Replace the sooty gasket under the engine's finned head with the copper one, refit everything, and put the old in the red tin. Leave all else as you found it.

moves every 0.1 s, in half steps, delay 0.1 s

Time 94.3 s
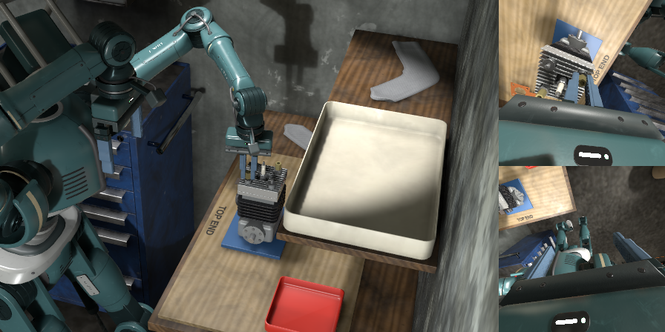C536 R448681503500600499470499405110e390655465 L508757586500600501402500522017e475687652

L498500501500612500500e503514505
L500500500499612498500
L500500500499610498500
L500500500500610500500
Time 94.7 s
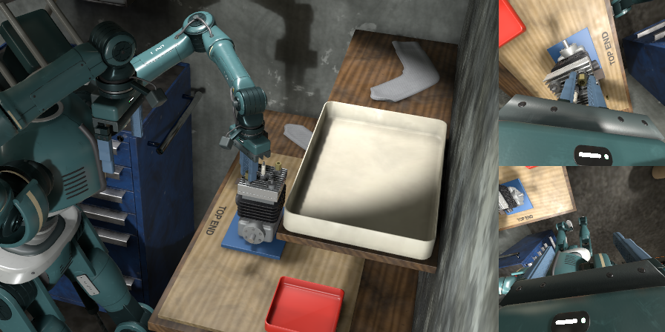C536 R448681503500600499470499405110e390655465 L508757587500600500451500587022e476691654

L500502500502610499500e502508501
L500502500501610498500
L499500498499612498500
L500500500500612500500
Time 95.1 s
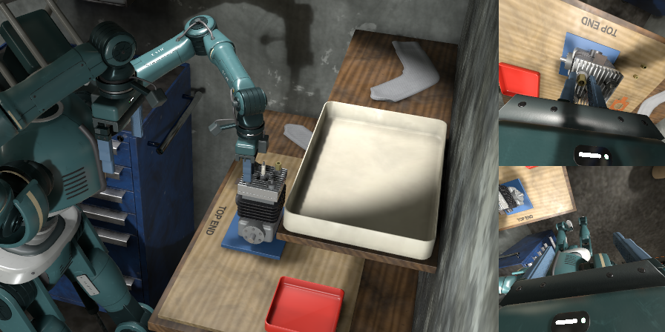C536 R448681503500600499470499405110e390655465 L508757587500600500531500595022e477694654

L501500502502610499500e502508501
L500500500502612499500
L499500498500612500500
L500500500500610500500e501508504
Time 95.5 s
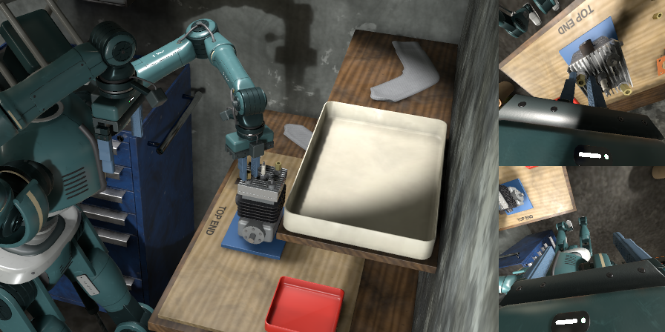C536 R448681503500600499470499405110e390655465 L508757587500600500592500540022e478696655

L501500502499610498500
L500500500499612498500
L500500500502612499500
L500500500502610499500e502504499
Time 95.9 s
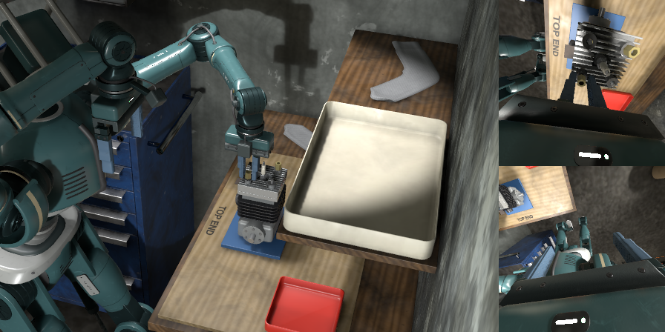C536 R448681503500600499470499405110e390655465 L508757587500600499591500458022e478699656

L500500500500612500500
L500500500500610500500
L500500500502610499500
L500500500501610498500e501502498
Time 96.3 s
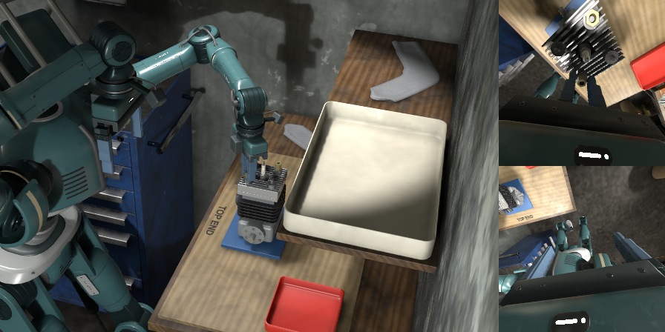C536 R448681503500600499470499405110e390655465 L508757587500600500530500405022e479701656

L499500498499612498500
L498500501500612500500
L500500500502596499478
L500500500500518500500
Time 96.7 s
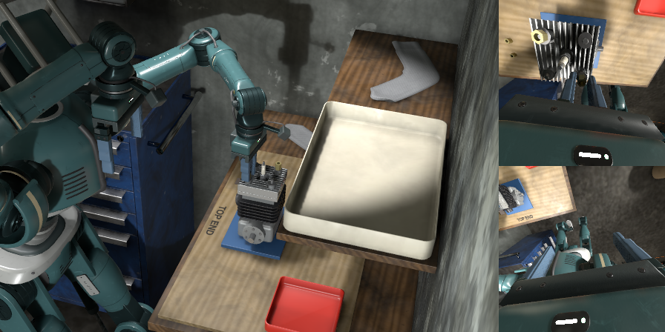C536 R448681503500600499470499405110e390655465 L508757587500600500449500414022e479703656

L500500500500434500500e498488499
L500500500500396500500
L500500500499390502500
L500500500499388502500
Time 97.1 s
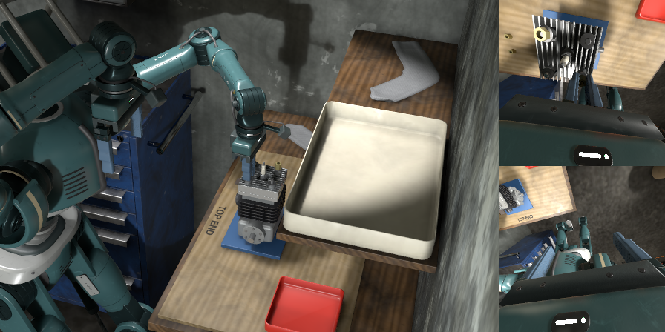C536 R448681503500600499470499405110e390655465 L508757587500600500473500404013e479702655

L500500500498388501500e496488501
L500500500498390501500
L500500500498390501500
L500500500498388501500
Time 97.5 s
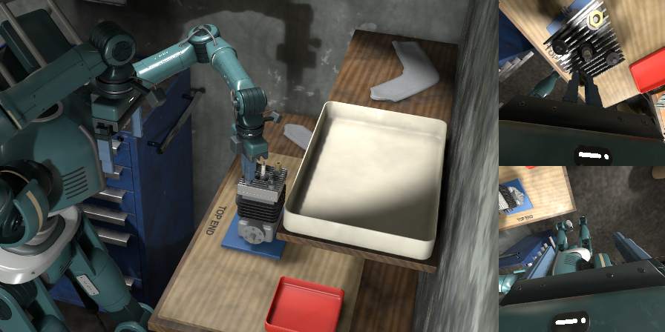C536 R448681503500600499470499405110e390655465 L508757587500600501553500415013e479700655

L500500500498388501500e496490501
L500500500498390501500
L502500499498388501500
L502500499498388501500e496490501
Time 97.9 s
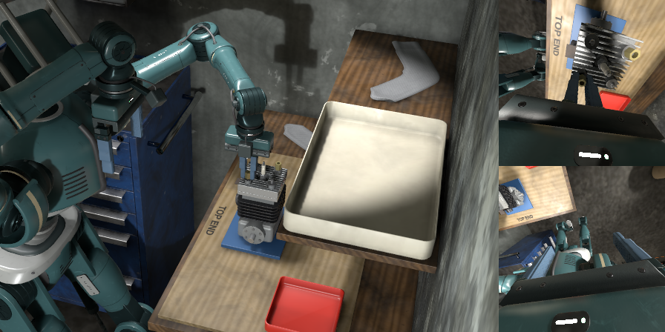C536 R448681503500600499470499405110e390655465 L508757587500600501598500483013e478698655

L502500499498390499500
L502500499498388499500e496488499
L502500499498388499500
L502500499498388499500
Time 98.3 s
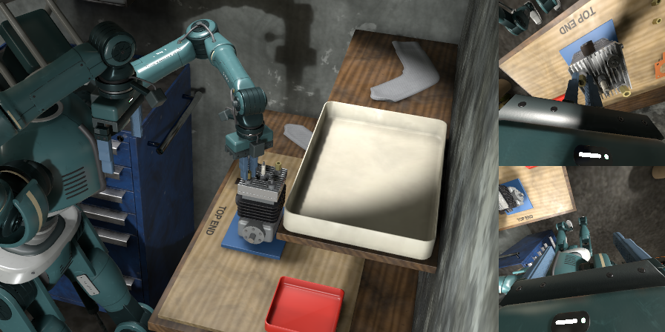C536 R448681503500600499470499405110e390655465 L507757587499600501579500562013e478696655

L502500499498388499500e495484497
L502500499498388499500
L502500499500388500500
L502500499500388500500
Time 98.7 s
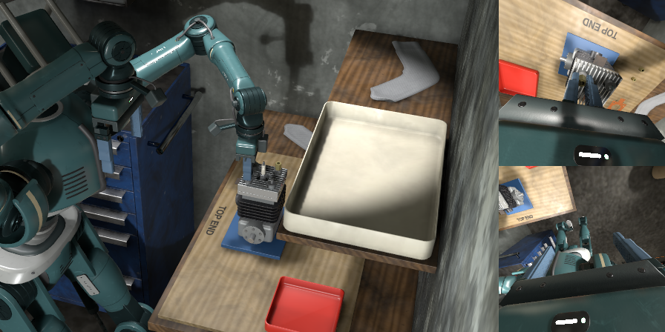C536 R448681503500600499470499405110e390655465 L507757587500600500506500600013e477693654

L502500499498388501500e495484497
L502500499498390501500
L502500501500388500500
L502500501498390501500
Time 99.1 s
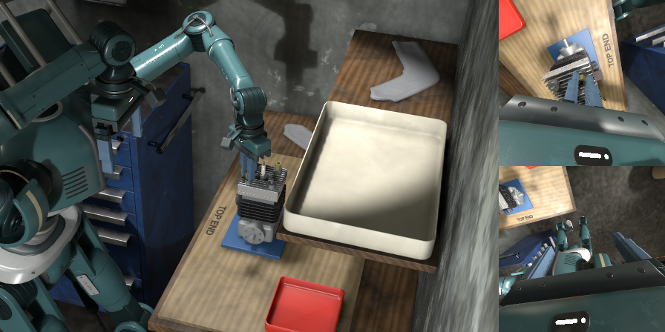C536 R448681503500600499470499405110e390654465 L507757586500600500430500571013e476690653

L502500501498404501510e493484496
L502500501500482500509
L500500500500566500500
L500500500500604500500
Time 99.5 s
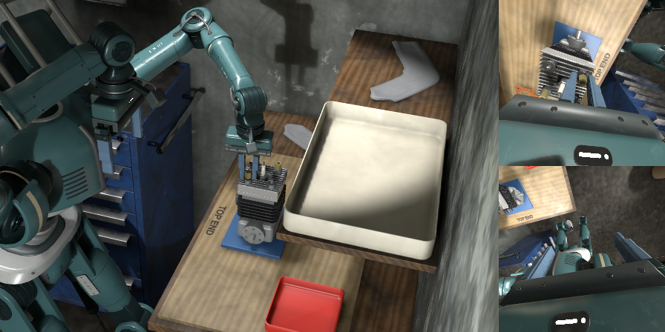C536 R448681503500600499470499405110e390655465 L508757587500600501403500525022e475687652

L500500500500610500500
L500500500499612498500e502510506
L500500500499612498500
L498500501500612500500
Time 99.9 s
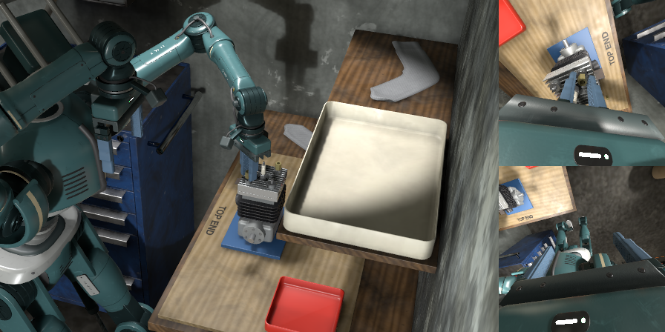C536 R448681503500600499470499405110e390655465 L508757587500600500451500587022e476691654

L498502501502610499500
L502500499501610498500e502508501
L500500500500610500500
L500500500500610500500
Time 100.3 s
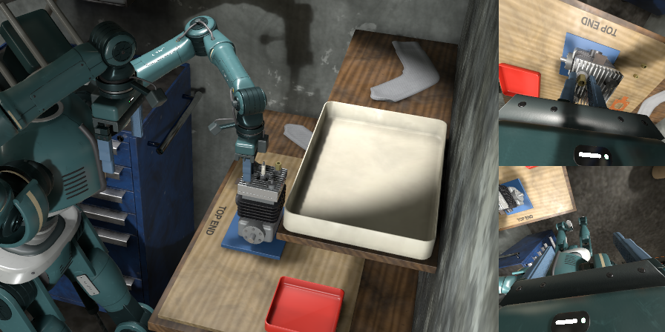C536 R448681503500600499470499405110e390655465 L508757587500600500532500595022e477694654

L500500500500612500500
L500500500502612499500e502508501
L500500500501612498500
L500500500499612498500
